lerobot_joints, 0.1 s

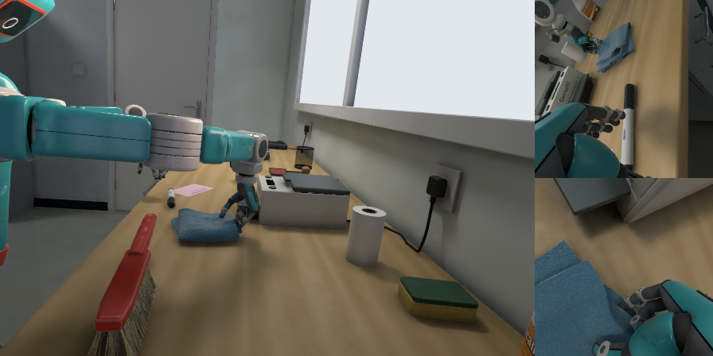R joints 92 37 -93 52 92 -85 53, 423 -213 35, -48 38 -79, 62 -49 -62, 20, tips 10 10 82, 10 51 83, 4 29 49, -7 27 43, -14 26 39. L joints 85 32 -73 52 111 -79 -69, 440 125 63, 0 0 -100, -9 100 0, 63, tips 10 8 81, 14 -68 82, 3 -70 83, -9 -70 81, -18 -67 68. Torso joints 325. Camera -61 -677 287, 77 60 -22, 63 -77 9
{"right_j1.pos": 92.2, "right_j2.pos": 37.4, "right_j3.pos": -92.7, "right_j4.pos": 52.4, "right_j5.pos": 91.5, "right_j6.pos": -85.0, "right_j7.pos": 53.4, "right_grip.pos": 31, "right_thumb_x.pos": 10.0, "right_thumb_y.pos": 10.4, "right_thumb_z.pos": 82.3, "right_index_x.pos": 10.1, "right_index_y.pos": 51.3, "right_index_z.pos": 82.8, "right_middle_x.pos": 4.3, "right_middle_y.pos": 28.8, "right_middle_z.pos": 49.0, "right_ring_x.pos": -6.9, "right_ring_y.pos": 27.1, "right_ring_z.pos": 42.9, "right_little_x.pos": -14.3, "right_little_y.pos": 26.0, "right_little_z.pos": 38.9, "left_j1.pos": 85.4, "left_j2.pos": 31.9, "left_j3.pos": -73.4, "left_j4.pos": 52.0, "left_j5.pos": 110.7, "left_j6.pos": -78.6, "left_j7.pos": -69.1, "left_grip.pos": 100, "left_thumb_x.pos": 9.9, "left_thumb_y.pos": 8.0, "left_thumb_z.pos": 81.2, "left_index_x.pos": 14.0, "left_index_y.pos": -68.3, "left_index_z.pos": 82.5, "left_middle_x.pos": 2.8, "left_middle_y.pos": -69.8, "left_middle_z.pos": 82.6, "left_ring_x.pos": -8.5, "left_ring_y.pos": -69.9, "left_ring_z.pos": 80.5, "left_little_x.pos": -18.5, "left_little_y.pos": -67.1, "left_little_z.pos": 68.2, "t1.pos": 324.9}

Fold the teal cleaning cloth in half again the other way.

{"right_j1.pos": 92.5, "right_j2.pos": 35.9, "right_j3.pos": -92.7, "right_j4.pos": 49.4, "right_j5.pos": 90.7, "right_j6.pos": -84.5, "right_j7.pos": 55.0, "right_grip.pos": 31, "right_thumb_x.pos": 10.1, "right_thumb_y.pos": 10.9, "right_thumb_z.pos": 82.4, "right_index_x.pos": 10.2, "right_index_y.pos": 51.6, "right_index_z.pos": 82.2, "right_middle_x.pos": 4.3, "right_middle_y.pos": 28.9, "right_middle_z.pos": 49.4, "right_ring_x.pos": -6.9, "right_ring_y.pos": 27.1, "right_ring_z.pos": 43.2, "right_little_x.pos": -14.0, "right_little_y.pos": 26.0, "right_little_z.pos": 38.9, "left_j1.pos": 85.4, "left_j2.pos": 31.9, "left_j3.pos": -73.4, "left_j4.pos": 52.0, "left_j5.pos": 110.7, "left_j6.pos": -78.6, "left_j7.pos": -69.1, "left_grip.pos": 100, "left_thumb_x.pos": 10.0, "left_thumb_y.pos": 7.4, "left_thumb_z.pos": 81.3, "left_index_x.pos": 13.9, "left_index_y.pos": -69.7, "left_index_z.pos": 82.5, "left_middle_x.pos": 2.8, "left_middle_y.pos": -69.9, "left_middle_z.pos": 82.6, "left_ring_x.pos": -8.5, "left_ring_y.pos": -70.2, "left_ring_z.pos": 80.4, "left_little_x.pos": -18.4, "left_little_y.pos": -67.2, "left_little_z.pos": 68.1, "t1.pos": 324.9}
